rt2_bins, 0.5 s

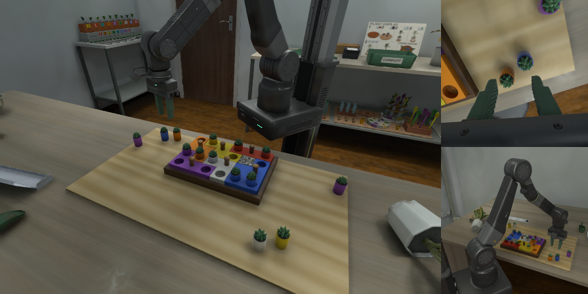R 535 -26 124, 0 1 -100, 36 -93 -1, 44. Base. Camera 715 707 454, -40 -74 -54, -88 48 0

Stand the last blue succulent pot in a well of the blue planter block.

0 137 117 105 127 129 115 154 128 128 128
